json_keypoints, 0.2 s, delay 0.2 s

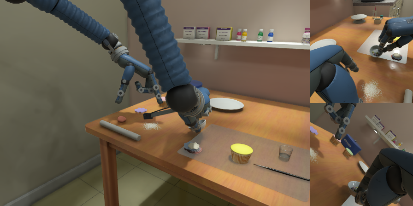R 806 -277 63, 49 -6 -87, 80 41 43, 0, tips 27 64 198, 31 86 200, 11 72 102, -19 69 90. L 799 9 111, -33 -26 -91, -67 74 3, 111, tips 26 18 196, 27 -167 197, 11 -70 120, -18 -65 107. Camera 88 -616 421, 75 57 -33, 61 -80 1
{"right": {"points": [747.0, -270.0, 167.4, 798.4, -281.2, 59.0, 814.4, -272.9, 67.6], "thumb": [26.6, 63.7, 197.6], "index": [30.5, 86.3, 200.2], "middle": [11.3, 71.6, 101.7], "ring": [-18.6, 68.5, 90.4]}, "left": {"points": [839.3, 40.4, 219.6, 755.6, 57.6, 113.0, 843.0, -39.4, 108.7], "thumb": [26.5, 17.9, 196.2], "index": [26.7, -167.1, 197.4], "middle": [11.0, -70.2, 119.9], "ring": [-18.2, -64.6, 106.9]}}

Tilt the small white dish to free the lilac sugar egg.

{"right": {"points": [751.9, -236.4, 170.8, 803.2, -248.1, 62.5, 817.0, -235.5, 69.5], "thumb": [28.7, 79.3, 192.3], "index": [33.3, 69.3, 194.1], "middle": [11.3, 71.7, 101.8], "ring": [-18.5, 68.6, 90.4]}, "left": {"points": [838.6, 38.8, 217.5, 754.9, 56.0, 110.9, 842.2, -40.9, 106.6], "thumb": [26.4, 18.0, 196.3], "index": [27.0, -166.5, 198.2], "ring": [-18.2, -64.5, 107.0]}}
